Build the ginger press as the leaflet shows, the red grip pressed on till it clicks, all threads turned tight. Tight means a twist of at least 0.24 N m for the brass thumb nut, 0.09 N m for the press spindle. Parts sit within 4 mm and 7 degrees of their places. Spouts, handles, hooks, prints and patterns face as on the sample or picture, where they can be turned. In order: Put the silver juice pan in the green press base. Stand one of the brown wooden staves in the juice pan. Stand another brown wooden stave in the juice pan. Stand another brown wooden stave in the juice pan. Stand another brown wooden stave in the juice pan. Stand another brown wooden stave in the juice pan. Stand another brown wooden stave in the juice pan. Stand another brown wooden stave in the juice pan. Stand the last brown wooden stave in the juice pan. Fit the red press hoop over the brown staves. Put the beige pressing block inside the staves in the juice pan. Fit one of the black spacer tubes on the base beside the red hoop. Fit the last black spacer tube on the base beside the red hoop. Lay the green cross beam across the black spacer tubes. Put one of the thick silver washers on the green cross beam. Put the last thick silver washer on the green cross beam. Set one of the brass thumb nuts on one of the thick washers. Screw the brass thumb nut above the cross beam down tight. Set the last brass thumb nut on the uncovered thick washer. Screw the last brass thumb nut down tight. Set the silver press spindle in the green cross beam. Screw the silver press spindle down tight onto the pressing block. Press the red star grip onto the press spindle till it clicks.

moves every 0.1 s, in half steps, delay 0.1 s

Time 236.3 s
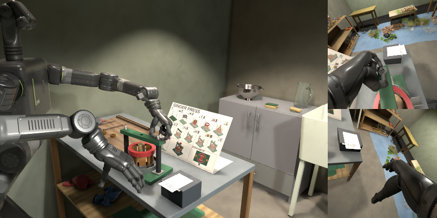C517 R471613425500600500600500496096t515488623i521606624m504606625r487607622l472604602e386552377 L498615516481593470412497547013t517473606i518435609m506455564r490458557l479459552e429566597

Le488560480
Le488560475
Le487558471
Le486556465
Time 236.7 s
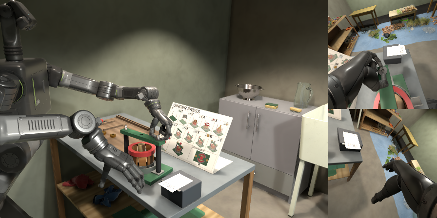C517 R471613425500600500600500496096t515488623i521606624m504606625r487607622l472604602e386552377 L498615516481593470412497547013t517473606i518435609m506455564r490458557l479459552e426578594

Le486552462
Le486550456
Le485546452
Le485542449
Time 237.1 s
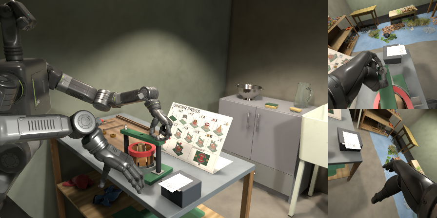C517 R471613425500600500600500496096t515488623i521606624m504606625r487607622l472604602e386552377 L498615516481593470412497547013t517473606i518435609m506455564r490458557l479459552e423589586

Le488534452
hold
hold
hold
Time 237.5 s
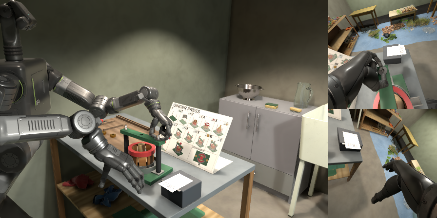C517 R471613425500600500600500496096t515488623i521606624m504606625r487607622l472604602e386552377 L498615516481593470412497547013t517473606i518435609m506455564r490458557l479459552e421596578

hold
Lt500499499i500504498
L499496501i500502500
Lt500501500i500499500
Lt500502500i500498500
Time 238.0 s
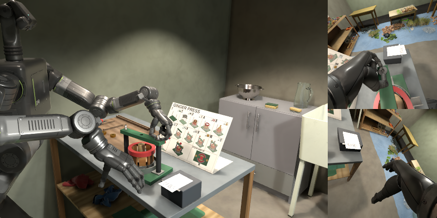C517 R471613425500600500600500496096t515488623i521606624m504606625r487607622l472604602e386552377 L498615516481593470412497547013t517473606i518434609m506455564r490458557l479459552e421596578

Lt500503500
L499494501t499506500i499493499m500501503r500500502l500501502
L499486501t499506500i499493499m500501506l500500503
L497470503m500500506r500502506l500501503
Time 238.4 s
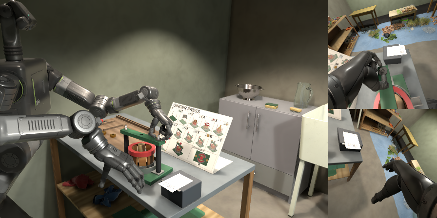C517 R471613425500600500600500496096t515488623i521606624m504606625r487607622l472604602e386552377 L498615516481593470412497547020t517478606i517430608m506456566r490458558l478459553e421596578

L496442502m500500506r500500504l500500503
L494418506m500500504r500500504l500500503
L486418523500498500500m500501503r500500502l500500502
L473438549501496499500r500500502e500480552
